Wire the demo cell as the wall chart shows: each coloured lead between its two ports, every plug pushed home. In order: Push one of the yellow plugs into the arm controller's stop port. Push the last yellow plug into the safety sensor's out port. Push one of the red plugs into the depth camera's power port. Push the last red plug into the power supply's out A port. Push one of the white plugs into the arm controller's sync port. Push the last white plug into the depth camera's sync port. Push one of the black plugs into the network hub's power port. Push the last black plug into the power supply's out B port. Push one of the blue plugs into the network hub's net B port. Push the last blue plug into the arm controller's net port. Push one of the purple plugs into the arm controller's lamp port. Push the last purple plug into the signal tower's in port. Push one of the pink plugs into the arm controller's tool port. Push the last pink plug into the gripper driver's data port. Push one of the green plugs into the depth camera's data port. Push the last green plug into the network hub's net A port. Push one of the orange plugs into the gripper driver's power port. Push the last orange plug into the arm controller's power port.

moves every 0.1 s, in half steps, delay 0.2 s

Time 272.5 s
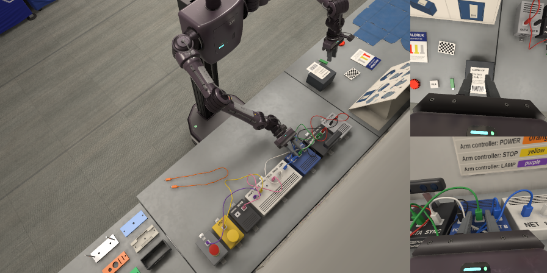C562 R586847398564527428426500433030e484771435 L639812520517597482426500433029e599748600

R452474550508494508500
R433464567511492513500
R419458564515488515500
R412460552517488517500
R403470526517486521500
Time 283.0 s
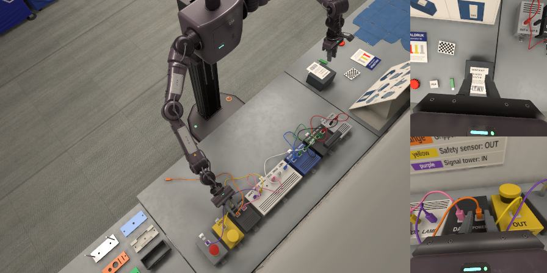C562 R502846324561541433426501433026e431775428 L639812520517597482426500433029e599748600

R436464549515486521500
R428474547519482529500
R424482543523478533500
R422488543524476535500
R420492542522476537500
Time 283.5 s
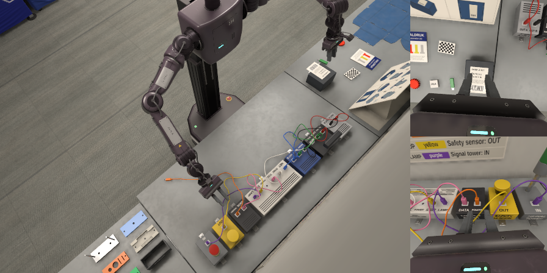C562 R487838335560558444433497426026e411760431 L639811520517597482426500433029e599748600

R420494542522476537500
R420498542522476537500
R418502542520476539500
R420506542518478541500
R422506543516478541500
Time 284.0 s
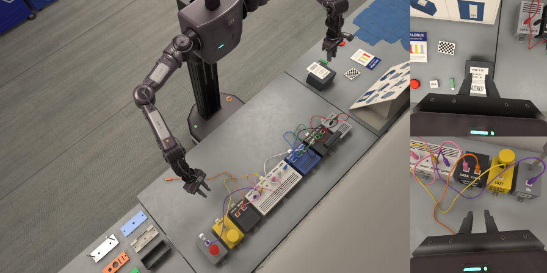C562 R466836347544585471453495412026e406752433 L639811520517597482426500433029e599748600

R420510542516478541500
R420514542514478543500
R420518542512478543500
R420522542512476543500e518496491
R420526542510478543500e514496493
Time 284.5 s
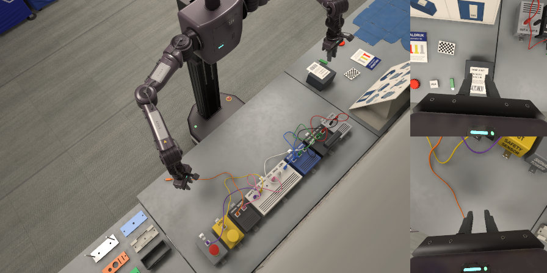C562 R444839358512599491474494404026e409750431 L639811520517597482426500433029e599748600

R422526543508478542500
R422528541506478542500
R430526537506480538500
R449518528505486528500
R469510519503490516500
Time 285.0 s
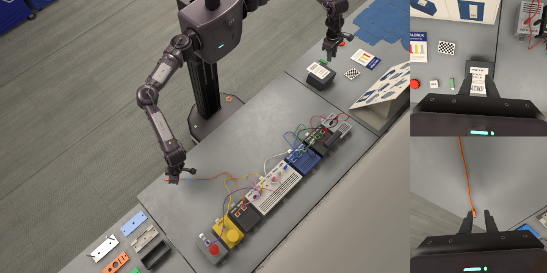C562 R422847369474596498497497400026e410750430 L639811520517597482426500433029e599748600

R486506509502496508500
R494506506
hold
R500500502
hold
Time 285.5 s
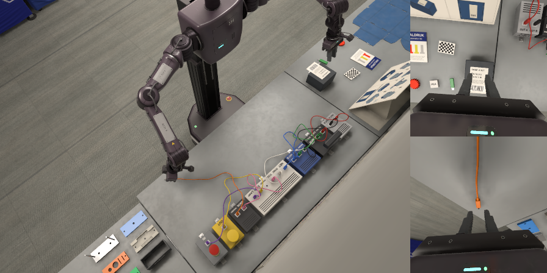C562 R414850373460591498505501400026e410751430 L639811520517597482426500433029e599748600

hold
R500508502
R500520502
R500534502498500500500
R500540502
R498532502
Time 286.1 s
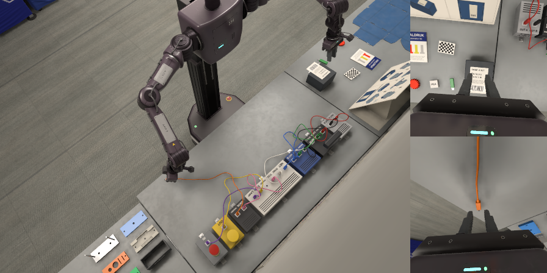C562 R414853373460591498505501400026e411752430 L639811520517597482426500433029e599748600

R498518502500500500474
R498506502
R500500502
hold
hold
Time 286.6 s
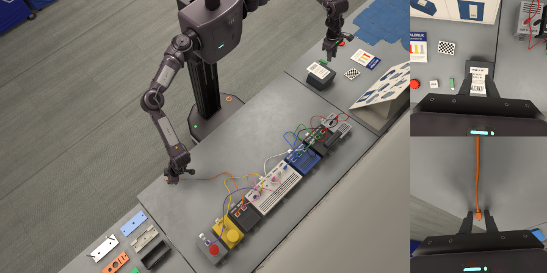C562 R414860373459591498505500400025e414755429 L639811520517597482426500433029e599748600

hold
R500496502
R500478502500504494500
R504460500501506488500
R524446499499510480500
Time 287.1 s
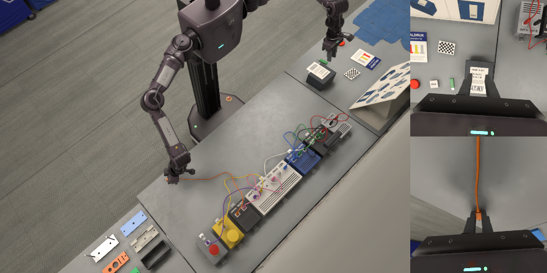C562 R414860373460592498505500400012e414755429 L639811520517597482426500433029e599748600

R550442496497516474500
R582450494495518468500
R609462491496520466500
R619468491494520466500
R619468491492520464500
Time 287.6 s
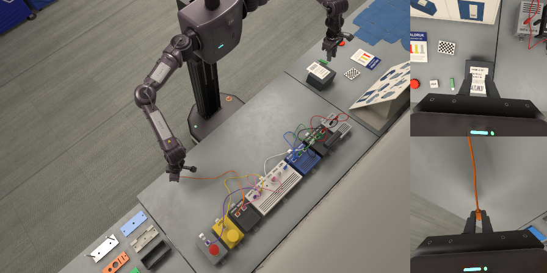C562 R428846371483599499491498400012e408750432 L639811520517597482426500433029e599748600

R617468491492520464500
R614470493490520463500
R614474493490518463500
R614474493488518463500e500496498
R616476493486520465500
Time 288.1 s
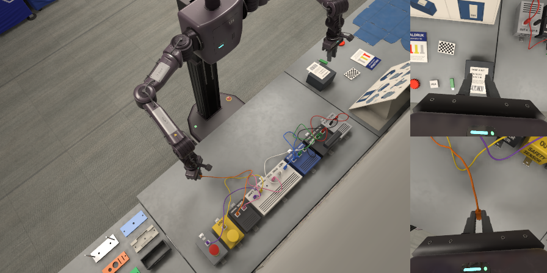C562 R461838368515598491471496404012e408750432 L639811520517597482426500433029e599748600

R616476493486520465500
R614480497486518465500
R614480495484518465500
R612482495482520465500
R614484497479520467500
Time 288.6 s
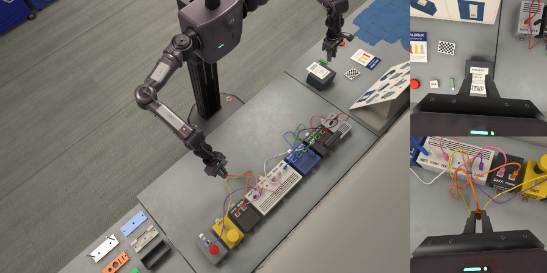C562 R493832366543587474453497412012e408750431 L639812520517597482426500433029e599747600

R614486497479520467500
R612488497479520467500e553526478
R602496493477520469500
R591506486477520471500
R571524475479520475500
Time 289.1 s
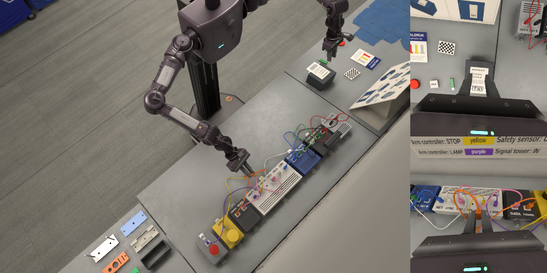C562 R525829364560563451437499423012e417756428 L639812520517597482426500433029e599747600

R553538468479518479500
R529544477485512485500
R511540488490506492500
R500528494
R498518500
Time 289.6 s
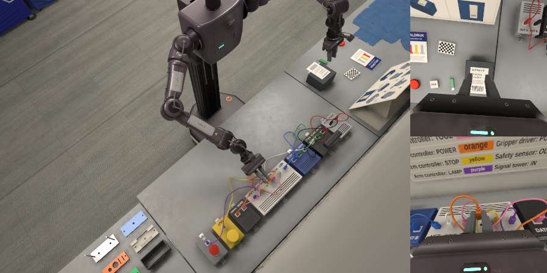C562 R541837358561542433426501433012e433768425 L639812520517597482426500433029e599748600

R496510500
R498506500
hold
hold
hold
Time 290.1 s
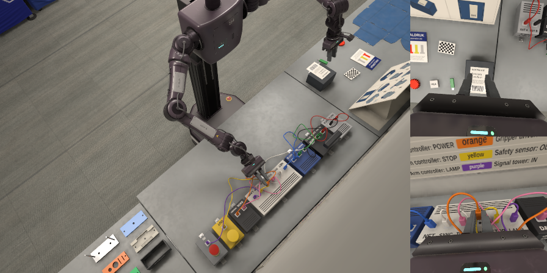C562 R541841357561541432426501433012e436771426 L639811520517597482426500433029e599748600

R498488502
R498476502
R498464500
R498458500
R498456500
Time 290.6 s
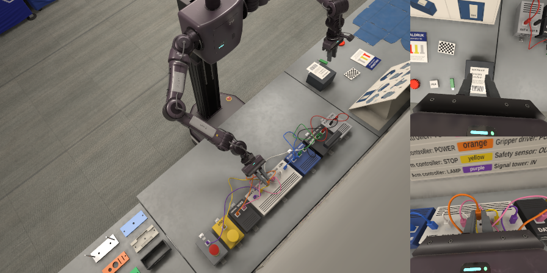C562 R541838357561541432426500433012e435770425 L639812520517597482426500433029e599748600

R496460502
R498472502
R498482500
R498492500
hold
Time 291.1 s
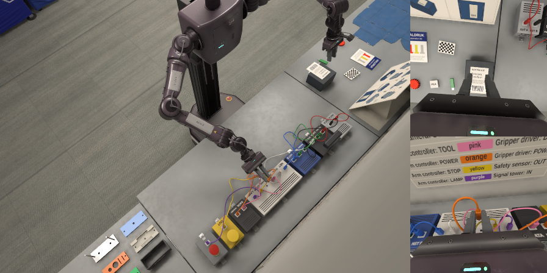C562 R541828357561541432426501433012e431766425 L639811520517597482426500433029e599748600

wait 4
R498500502
hold
hold
hold
R508500496
R516506493
R512520495e530510497
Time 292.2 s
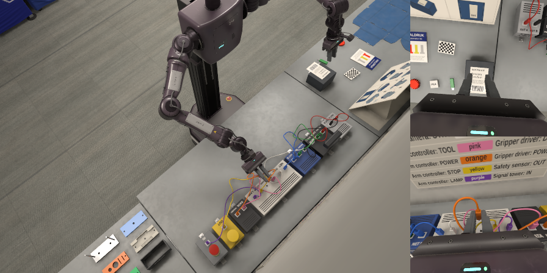C562 R541828357561541432426500433012e431766425 L639812520517597482426500433029e599748600

R506534498e530514499
R500540500e528520501
R498544502
R498542502
R496540502
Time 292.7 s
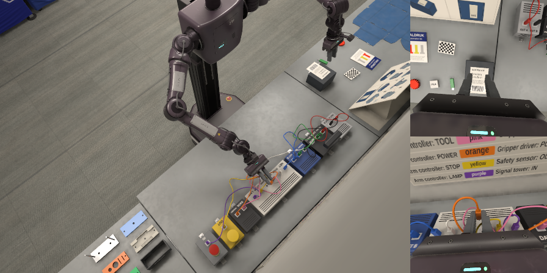C562 R544835356561541433426500433012e437769425 L639812520517597482426500433029e599748600

R494524504
R488508505
R484502507
R480500507
R486500505
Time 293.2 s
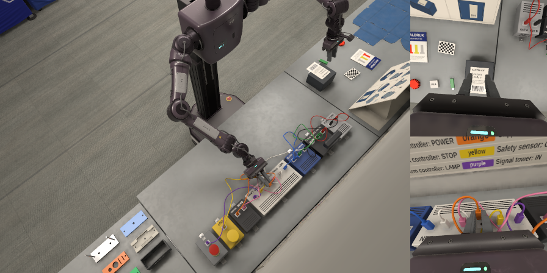C562 R543843356561541432426500433012e439773426 L639812520517597482426500433029e599748600

hold
hold
R500500500
R498506500
R498516502
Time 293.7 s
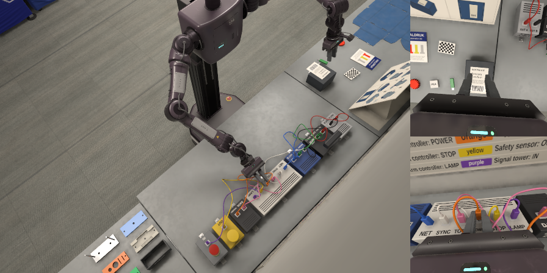C562 R541844357561541432426500433012e437772426 L639812520517597482426500433029e599748600

R498522502
R498526502
R498528502
hold
R496514502502500504500
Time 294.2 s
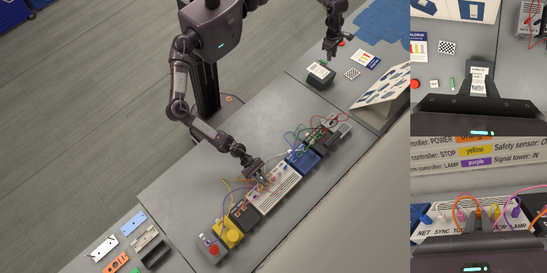C562 R541846357562539432426501433012e439774426 L639811520517597482426500433029e599748600

R496508502
hold
hold
hold
hold
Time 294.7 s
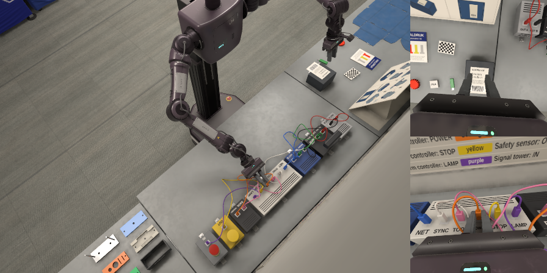C562 R541847357561540432426500433012e439774426 L639812520517597482426500433029e599748599

R498508502502500502514
hold
hold
hold
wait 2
R494494502
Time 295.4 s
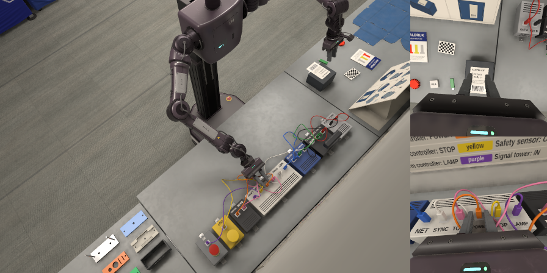C562 R541848357561541432426500433026e439775427 L639812520517597482426500433029e599748600

R485486511502500500500
R477474523
R462460538506500504500
R444448548512500511500
R428442545521500519500
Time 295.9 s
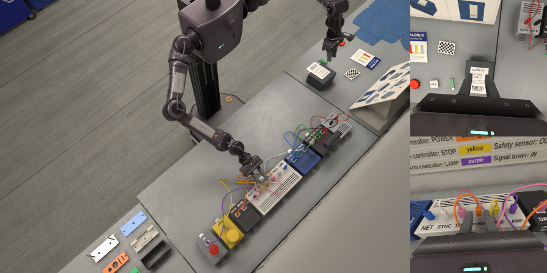C562 R538844361561542433426500433026e435772426 L639812520517597482426500433029e599748600

R416442538531500527500
R410444534537498532500
R406446534539498534500
R404446534538500536500
R404444534540500538500
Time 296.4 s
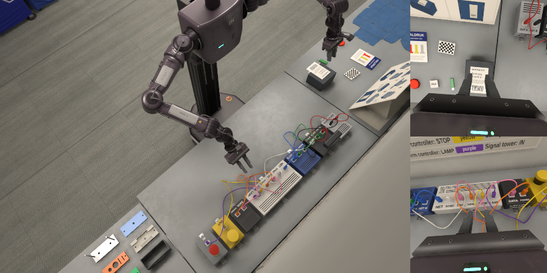C562 R516829372549570447426500433026e414757429 L639811520517597482426500433029e599748600

R406446534540500536500e508468492
R410448534537500534500
R431458527529500525500
R455472518519500517500
R478486509512500511500
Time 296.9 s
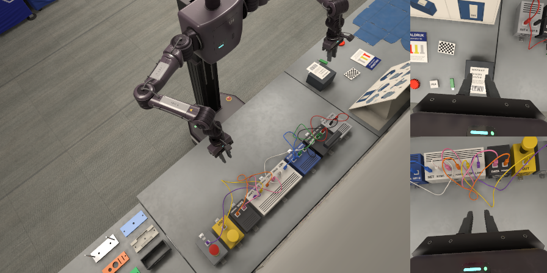C562 R492814381523594475426500432026e409748431 L639811520517597482426500433029e599748600

hold
hold
hold
hold
hold
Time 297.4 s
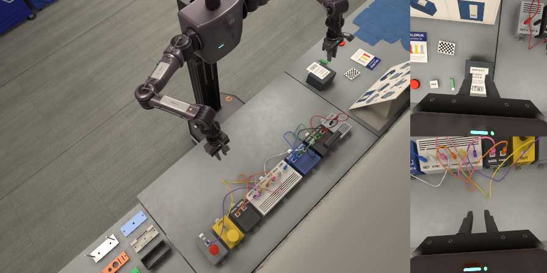C562 R488812383517597482426501432026e411746429 L639812520517597482426500433029e599748600

hold
hold
hold
hold
hold
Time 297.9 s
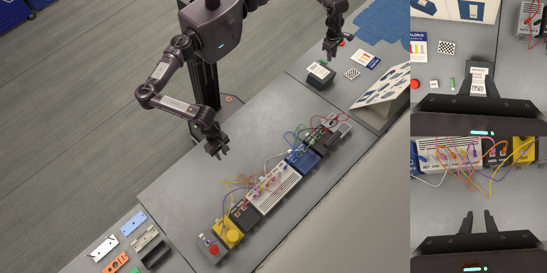C562 R488812383517597482426501432026e412746429 L639811520517597482426500433029e599748600

hold
hold
hold
hold
hold
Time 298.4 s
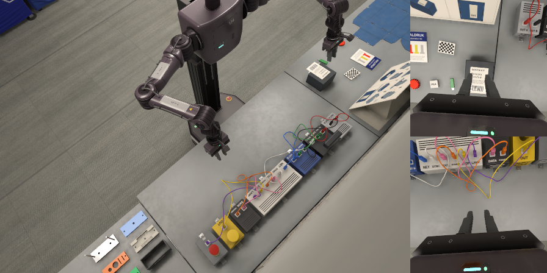C562 R488812383517597482426501432026e412746429 L639811520517597482426500433029e599748600

done
